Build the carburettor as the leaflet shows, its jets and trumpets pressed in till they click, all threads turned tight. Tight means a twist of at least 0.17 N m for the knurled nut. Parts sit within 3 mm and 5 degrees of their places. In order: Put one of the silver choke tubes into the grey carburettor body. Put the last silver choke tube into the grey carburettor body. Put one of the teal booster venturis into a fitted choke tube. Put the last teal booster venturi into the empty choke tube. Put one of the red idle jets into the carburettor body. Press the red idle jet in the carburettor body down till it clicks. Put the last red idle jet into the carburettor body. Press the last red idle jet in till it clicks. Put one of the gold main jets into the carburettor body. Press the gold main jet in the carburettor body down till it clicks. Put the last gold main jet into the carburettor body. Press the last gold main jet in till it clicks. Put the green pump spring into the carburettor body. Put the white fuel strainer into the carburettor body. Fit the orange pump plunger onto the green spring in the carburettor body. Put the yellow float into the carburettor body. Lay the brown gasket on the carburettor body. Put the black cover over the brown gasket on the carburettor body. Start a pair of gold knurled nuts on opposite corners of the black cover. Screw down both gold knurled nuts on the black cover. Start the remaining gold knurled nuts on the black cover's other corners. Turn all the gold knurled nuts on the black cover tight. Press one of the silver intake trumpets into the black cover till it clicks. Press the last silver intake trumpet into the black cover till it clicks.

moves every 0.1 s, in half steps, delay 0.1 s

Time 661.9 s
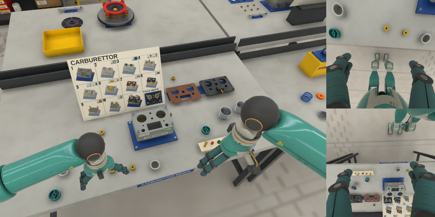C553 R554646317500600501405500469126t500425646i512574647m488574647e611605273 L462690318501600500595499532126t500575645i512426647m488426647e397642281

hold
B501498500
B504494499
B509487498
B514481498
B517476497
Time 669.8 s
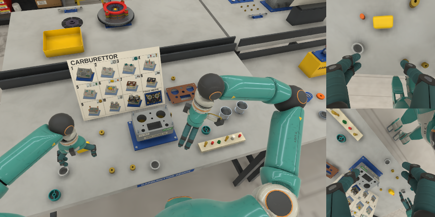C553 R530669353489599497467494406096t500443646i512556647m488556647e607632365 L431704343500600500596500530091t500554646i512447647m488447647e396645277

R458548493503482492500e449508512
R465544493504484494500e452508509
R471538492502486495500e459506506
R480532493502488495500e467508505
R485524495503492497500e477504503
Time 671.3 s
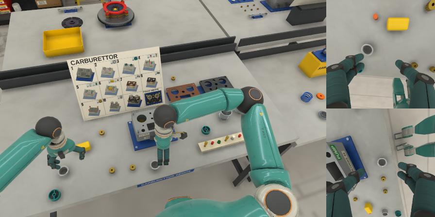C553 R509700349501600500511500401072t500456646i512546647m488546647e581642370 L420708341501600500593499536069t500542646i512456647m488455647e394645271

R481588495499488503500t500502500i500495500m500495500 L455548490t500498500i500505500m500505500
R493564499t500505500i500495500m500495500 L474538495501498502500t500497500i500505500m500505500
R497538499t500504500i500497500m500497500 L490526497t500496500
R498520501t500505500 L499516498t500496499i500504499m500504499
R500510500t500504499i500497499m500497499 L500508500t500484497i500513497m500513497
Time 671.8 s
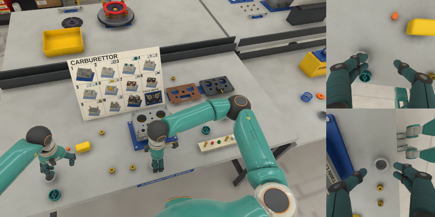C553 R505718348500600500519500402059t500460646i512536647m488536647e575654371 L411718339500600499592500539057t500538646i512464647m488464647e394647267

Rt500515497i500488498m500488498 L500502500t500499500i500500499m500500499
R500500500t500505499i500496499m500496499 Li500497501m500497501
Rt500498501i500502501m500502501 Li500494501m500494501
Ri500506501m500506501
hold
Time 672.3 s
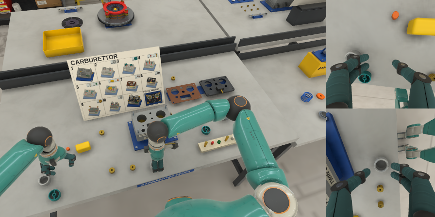C553 R505719348500600500519500402048t500467645i512532646m488532646e575655371 L411719339500600499592500539053t500536645i512466647m488466647e393648267

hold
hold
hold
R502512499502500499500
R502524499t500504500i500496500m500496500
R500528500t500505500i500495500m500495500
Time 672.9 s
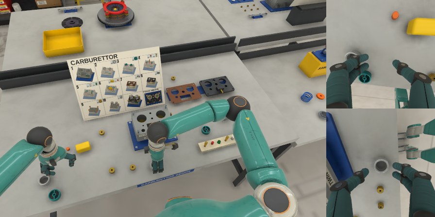C553 R505720348500600500519500402053t500464646i512535646m488535646e575655371 L411719339500600499592500539054t500536645i512465646m488465646e393648267

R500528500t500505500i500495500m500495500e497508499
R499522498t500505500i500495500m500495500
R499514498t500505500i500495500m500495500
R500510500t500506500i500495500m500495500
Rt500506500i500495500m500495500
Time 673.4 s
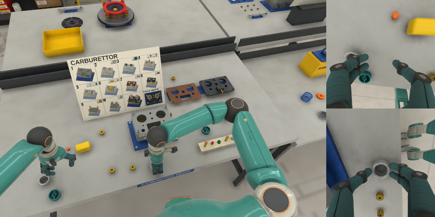C553 R505726348500600500519500402038t500472646i512527647m488527647e575658371 L411719339500600499592500539054t500536645i512465646m488465646e394648267

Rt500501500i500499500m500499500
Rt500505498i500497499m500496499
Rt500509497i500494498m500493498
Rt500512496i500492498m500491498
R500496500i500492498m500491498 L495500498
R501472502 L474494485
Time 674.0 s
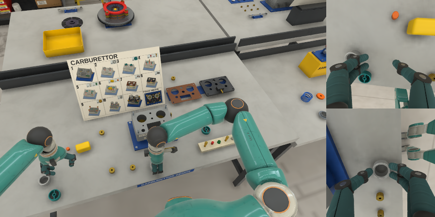C553 R505726348500600500519500402035t500474645i512526646m488527647e575658371 L411719339500600499592500539054t500536645i512465646m488465646e394648267

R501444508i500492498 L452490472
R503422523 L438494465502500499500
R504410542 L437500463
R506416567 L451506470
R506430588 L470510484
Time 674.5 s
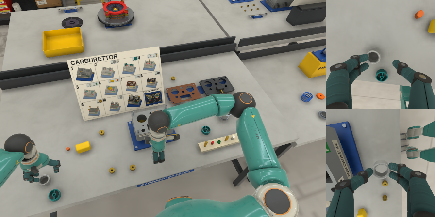C553 R506706357500600500519501402035t500474645i512526646m488527647e579647371 L396718330500600500592500539054t500536645i512465646m488465646e393644257

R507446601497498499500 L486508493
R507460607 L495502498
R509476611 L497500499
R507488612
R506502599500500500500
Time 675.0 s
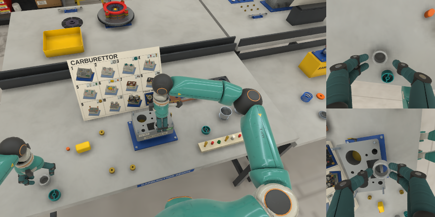C553 R509696387500600499520499402035t500474645i512526646m488527647e580645371 L394719329500600500592500539054t500536645i512465646m488465646e394643256

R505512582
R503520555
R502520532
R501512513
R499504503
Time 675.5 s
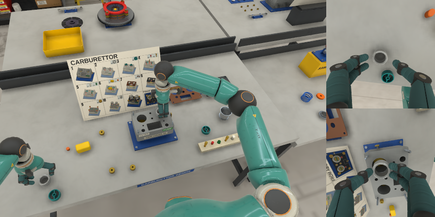C553 R510700401500600499520499402035t500474645i512526646m488527647e577647371 L394719329500600500592500539054t500536645i512465646m488465646e394643256

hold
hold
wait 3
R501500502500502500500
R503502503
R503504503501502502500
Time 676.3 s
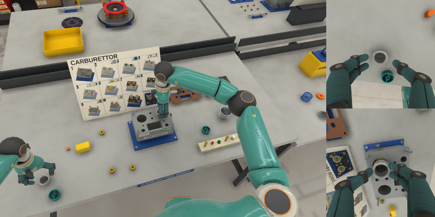C553 R510700401500600499519499402035t500474645i512526646m488527647e577647371 L394719329500600500592500539054t500536645i512465646m488465646e394643256

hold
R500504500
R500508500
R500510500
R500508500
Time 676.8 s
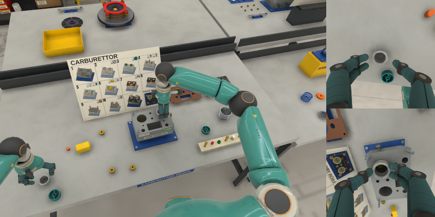C553 R511702402499600500519500402035t500474645i512526646m488527647e578648371 L394719329500600500592500539054t500536645i512465646m488465646e394643256

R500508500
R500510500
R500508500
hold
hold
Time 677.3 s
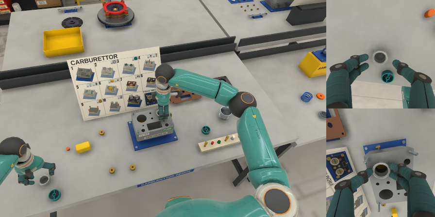C553 R511704402499600500519500402035t500474645i512526646m488527647e578649371 L394719329500600500592500539054t500536645i512465646m488465646e394643256

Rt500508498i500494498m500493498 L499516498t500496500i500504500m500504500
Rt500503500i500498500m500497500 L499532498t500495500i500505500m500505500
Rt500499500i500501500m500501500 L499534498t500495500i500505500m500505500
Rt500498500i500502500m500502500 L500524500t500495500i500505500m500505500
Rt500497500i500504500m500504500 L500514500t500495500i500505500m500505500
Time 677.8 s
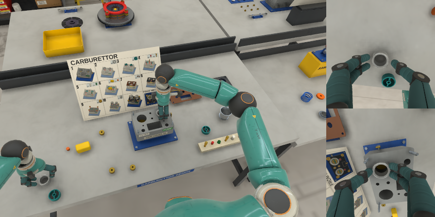C553 R511704402500600500519500402037t500473646i512526646m488527647e578649371 L394724329500600500592500539046t500532646i512469647m488469647e393645257

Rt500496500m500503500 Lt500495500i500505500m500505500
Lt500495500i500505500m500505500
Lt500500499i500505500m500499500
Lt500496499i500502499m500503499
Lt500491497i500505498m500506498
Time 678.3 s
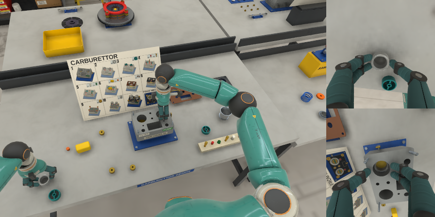C553 R511704402499600500519500402044t500469646i512530646m488530647e578649371 L394726329500600500592500539038t500528645i512475647m488473647e393646257

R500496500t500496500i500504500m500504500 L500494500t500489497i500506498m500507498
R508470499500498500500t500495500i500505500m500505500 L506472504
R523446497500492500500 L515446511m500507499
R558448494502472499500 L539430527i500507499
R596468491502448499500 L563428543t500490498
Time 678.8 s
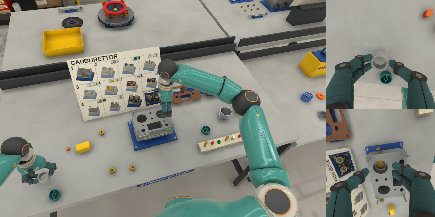C553 R514696401499600500524500403053t500464646i512534646m488534647e580646371 L396718331500600500592500539035t500526645i512474646m488474646e393644257

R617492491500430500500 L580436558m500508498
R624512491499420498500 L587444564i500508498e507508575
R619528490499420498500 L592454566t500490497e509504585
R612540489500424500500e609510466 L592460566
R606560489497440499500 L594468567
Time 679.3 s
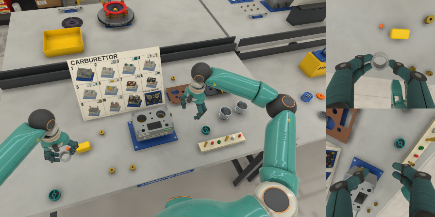C553 R549700397500600501584500446053t500464646i512534646m488535647e616647365 L422701349500600500592500539035t500526645i512474647m488474647e396646278

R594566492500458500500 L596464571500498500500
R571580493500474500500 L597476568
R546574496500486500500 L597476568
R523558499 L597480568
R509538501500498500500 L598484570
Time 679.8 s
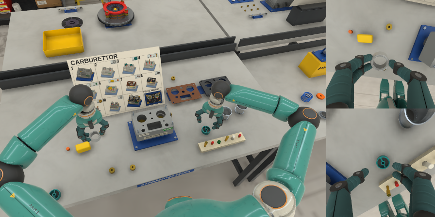C553 R566717395500600500594500467053t500464646i512534646m488535647e630651359 L447694366500600499592500540035t500526645i512474647m488474647e406647300

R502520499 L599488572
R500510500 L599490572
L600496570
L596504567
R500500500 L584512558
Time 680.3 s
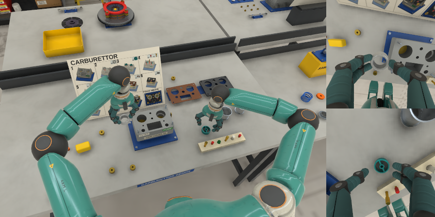C553 R567721395500600501595500467053t500464646i512534646m488535647e631654358 L475691385500600499592501540035t500526645i512474647m488474646e429647324

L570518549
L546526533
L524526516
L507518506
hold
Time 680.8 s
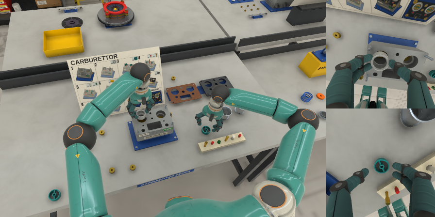C553 R567721395500600501595500467053t500464646i512534646m488535647e631654358 L489697394500600499592501540035t500526645i512474647m488474647e447649333

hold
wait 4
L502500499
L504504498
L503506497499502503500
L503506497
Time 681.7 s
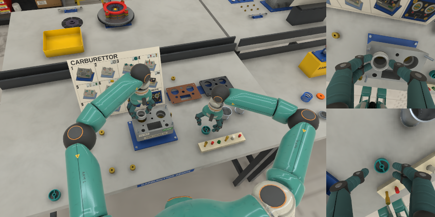C553 R567721395500600501595500467053t500464646i512534646m488535647e631654358 L489698394500600499592500540035t500526645i512474647m488474647e447649333

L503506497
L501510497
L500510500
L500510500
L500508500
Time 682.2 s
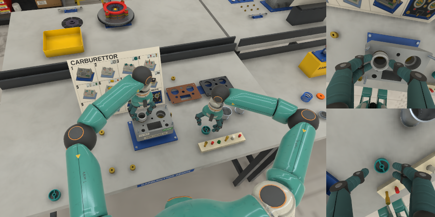C553 R567721395500600501595500467053t500464646i512534646m488535647e631654358 L489700393499600499592502539035t500526645i512474647m488474647e447650333

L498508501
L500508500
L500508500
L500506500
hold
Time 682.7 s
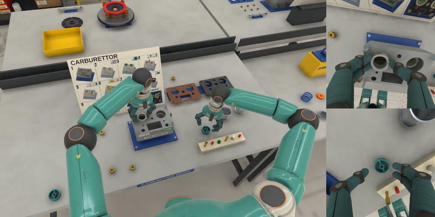C553 R567721395500600501595500467053t500464646i512534646m488535647e631654358 L489702394499600499592502539035t500526645i512474647m488474647e447652333

hold
hold
R502516499498488501500t500505500i500495500m500495500 L500500500t500495499i500504499m500504499
R504530498498478501500 Lt500499500i500501500m500501500
R504532498499484498500t500505500i500495500m500495500 Lt500501500i500498500m500498500
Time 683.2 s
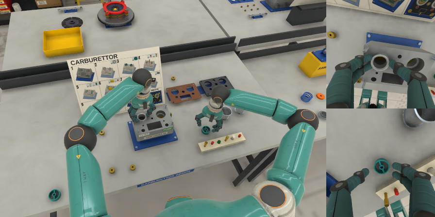C553 R567724395500600500596500473049t500466646i512533646m488533647e631654358 L489703393499600499592502539036t500526645i512474647m488473647e447652333

R502524499500494500500t500505500i500495500m500495500 Lt500503500i500497500m500497500
R500512500t500505500i500495500m500495500 Lt500504500i500497500m500497500
Rt500505500i500495500m500495500 Lt500503500
Rt500505500i500495500m500495500 Lt500502500
Rt500502500i500499500m500498500 Lt500501500i500499500
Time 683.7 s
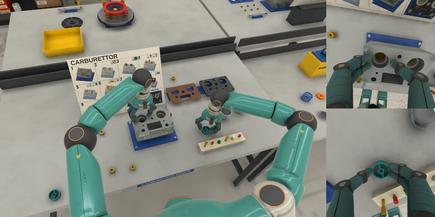C553 R567728395500600500598500478037t500472646i512526647m488527647e631657358 L489703393499600499592502539043t500530645i512471647m488470647e447652333

Rt500506498i500496499m500496499 Lt500501500
Rt500510497i500493498m500493498
R498496501t500512496i500492497m500491497 L499496498t500504500i500496500m500496500
R496474502500502500500t500512497i500491498m500490498 L492478490t500506500i500495500m500495500
R488448503500506500500m500491498 L479460480500504500500t500505500
R468430502499514498500 L454466456500512500500t500502500
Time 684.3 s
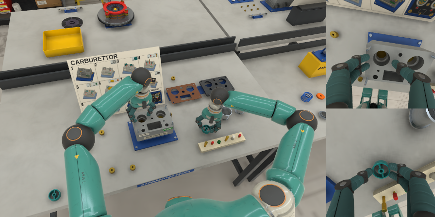C553 R566722395500600500597500476034t500474646i512525646m488526647e630654359 L487698391499600499593502538053t500536645i512466647m488466647e444649332

R447422502499528498500e458472524 L432486433499518498500
R427422506500546500500e443470530 L416498422499524498500e397496438
R417428508499560498500 L415504418497528499500
R413434510499570498500 L418504417498532501500
R412448508499578498500 L418512417497536499500
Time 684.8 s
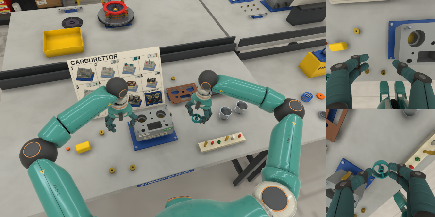C553 R549703397500600499580499440034t500474646i512525646m488526647e618649365 L468697373499600499598501518054t500536645i512465647m488465647e422648319

R409454509500582500500 L417512419499536498500
R404462509500580500500 L417514419499536498500
R398474509500572500500 L419516418497538499500
R398490509500560500500 L419518418498536501500
R416514506500542500500 L417522419498534501500
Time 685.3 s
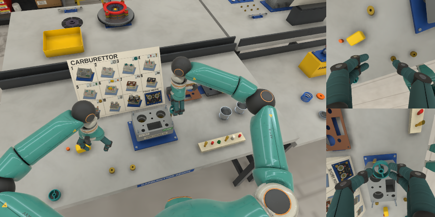C553 R522693400500600498521498402034t500474646i512525646m488526647e592644371 L445701351500600500598500482054t500536645i512465647m488465647e401649293

R439534505500524500500 L420522420499532498500
R467540505500512500500 L422524420499528498500
R488532503 L423528421498524501500
R498516501 L423532423498520501500
R499506498 L425536427499516498500
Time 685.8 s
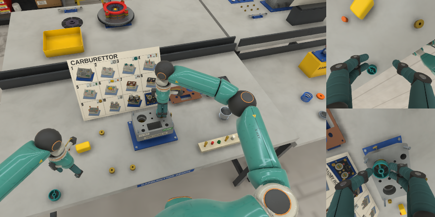C553 R511701402500600498504498400034t500474646i512525646m488526647e577648371 L422708329499600500590500457054t500536645i512465647m488465647e394644262

L435538436499512498500
L451540449500510500500
L470536469
L486528486
L494516496
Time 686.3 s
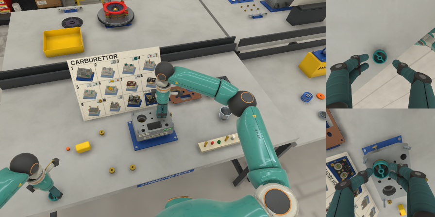C553 R511701401500600498504498400034t500474646i512525646m488526647e578648371 L408718315500600500586500449054t500536645i512465647m488465647e396637245

L497508499
hold
hold
hold
L500500500500502500500
hold
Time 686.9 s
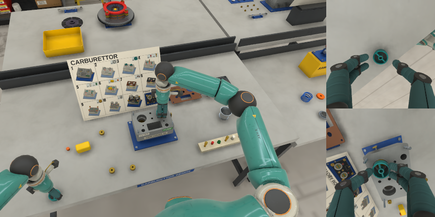C553 R511701401500600498504498400034t500474646i512525646m488526647e578648371 L408720315500600500586500449054t500536645i512465647m488465647e396637245

hold
hold
R500502500504500498500
R500504500506500500500
hold
R500504500
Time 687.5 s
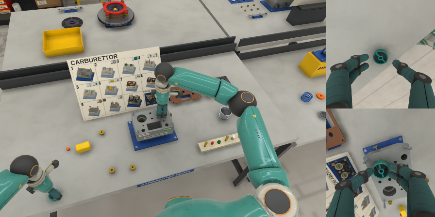C553 R510702401500600501504501400034t500474646i512525646m488526647e578648371 L408720315500600500586500449054t500536645i512465647m488465647e396637245

R500506500
R500510500
R500510500
R500510500
hold
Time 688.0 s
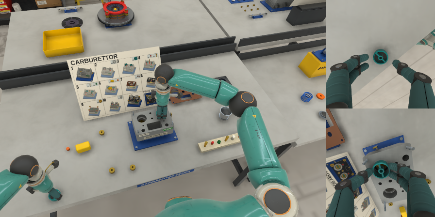C553 R510704401500600501504501400034t500474646i512525646m488526647e578649371 L408720315500600500586500449054t500536645i512465647m488465647e396637245

hold
hold
R500500500t500506498i500496499m500495499 L502516499t500495500i500505500m500505500
Rt500499500i500499500m500499500 L502532499
Rt500498500i500502500m500502500 L500532500t500495500i500505500m500505500
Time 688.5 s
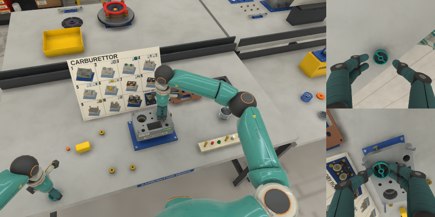C553 R510704401500600501504501400035t500474646i512525646m488526647e578649371 L408721315500600500586500449052t500535645i512466647m488466647e396637245

Rt500498500i500503500m500503500 L500524500t500495500i500505500m500505500
Rt500497500i500504500m500504500 L500514500t500495500i500506500m500505500
Rt500496500i500504500m500504500 Lt500495500i500506500m500505500
Ri500503500 Lt500498500i500506500m500505500
Ri500502500 Lt500497499i500502499m500502499
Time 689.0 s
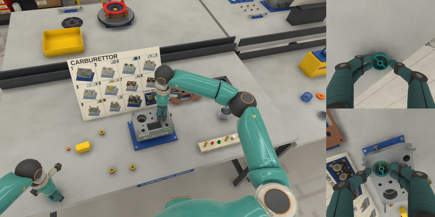C553 R510704401500600501504501400043t500470646i512529647m488530647e578649371 L408727315500600500586500449038t500528646i512474647m488473647e395639247

Lt500493498i500504498m500504498
Lt500488497i500507498m500507498
R502496499t500505500i500496500m500495500 L501496502t500488497i500508498m500508498
R506472498t500512500i500488500m500487500 L505472507500498500500m500509498
R514446498500498500500t500512500i500488500 L514448514500494500500i500508498
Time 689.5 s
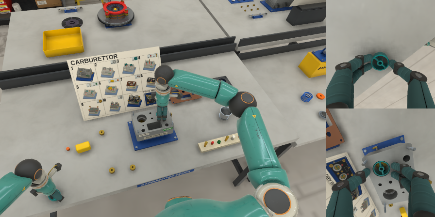C553 R511704401500600501504501400045t500469646i512530647m488530647e579649371 L408727315500600500586500449036t500527645i512475646m488473646e395639247

R547440494500496500500i500492500m500492500 L533436532500486500500
R582452488500494500500t500505499i500497499m500496499 L552436552500478500500
R605472487500494500500t500503500i500497500m500496500e603478493 L567442568498468501500e489526574
R615490485499492498500t500503499i500497499m500497499 L574450576498458501500
R616504483499490498500t500507498i500495499m500494499 L578458580501450502500
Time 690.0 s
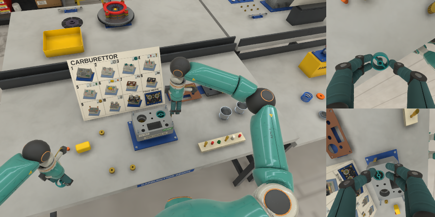C553 R527691399500600501508501400020t500482645i512519646m488518647e595642370 L419711326500600500593500464035t500527645i512475646m488474646e394642256

R614510484500488500500t500501500i500499500m500499500 L580466580501444502500
R614518484498488501500t500504499i500497499m500497499 L581472582500440500500
R612522484497488499500t500497501i500500501m500502501 L581476582502438499500e532512610
R612528484497488499500 L581480582501436502500e541504606
R611530485498488501500 L583480583501434502500e552502606
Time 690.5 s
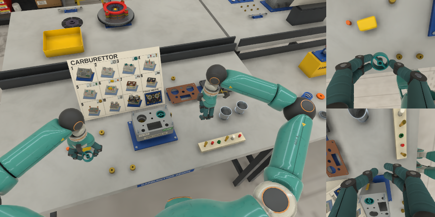C553 R559695394500600501519501402012t500486644i512515646m488514646e625643360 L442701348500600499599500516035t500527645i512475646m488474646e398648286

R611534485499490498500m500501500 L583484583501436502500e560502601
R608536484499492498500 L583486583503440501500e568498593
R606542485500494500500 L583490583503446501500
R602548484498496501500 L583494583500452500500
R585548487498496501500 L583496583500460500500
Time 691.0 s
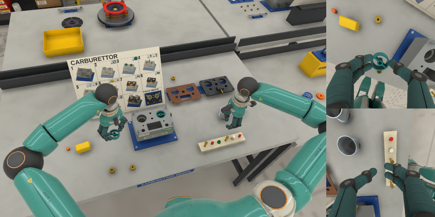C553 R589705389500600501527501404016t500483645i512516647m488516647e647641342 L465697370500600499573501568035t500527645i512475646m488474646e417648314

R565544491 L581498582503468501500
R542536496 L570506571503474501500
R521528498 L558510558502482499500
R508516499 L540514540502488499500
R502508499 L522518523
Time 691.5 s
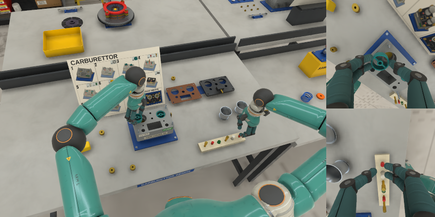C553 R605716386500600500529500404016t500483645i512516647m488516647e653640332 L486697390500600498551502586035t500527645i512475646m488474646e442648331

L509512511502498499500
R500500500500498500500
hold
R500500500
hold
